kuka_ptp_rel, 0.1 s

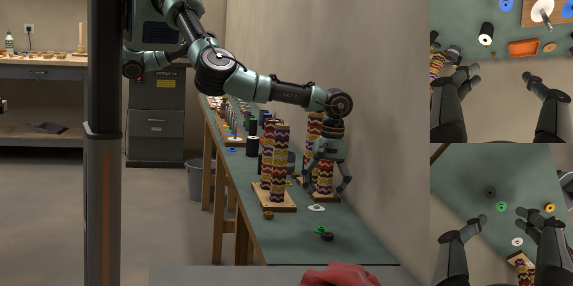R joints 2 55 72 56 -84 -151, 393 -602 124, -3 2 -100, -72 69 3, 49, tips 0 -34 145, 12 32 146, -12 32 146. L joints -10 34 131 37 -79 -89, 461 259 251, 53 -23 -82, 38 92 -1, 73, tips 0 45 145, 12 -44 147, -12 -45 146. Torso joints 854. Base. Camera -338 -1867 594, 31 92 -24, 95 -30 5

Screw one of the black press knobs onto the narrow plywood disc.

R: PTP_REL {A1 3.23, A2 -2.32, A3 -6.78, A4 -2.46, A5 2.52, A6 -1.56}
R: GRIP(48.9)
L: GRIP(72.9)
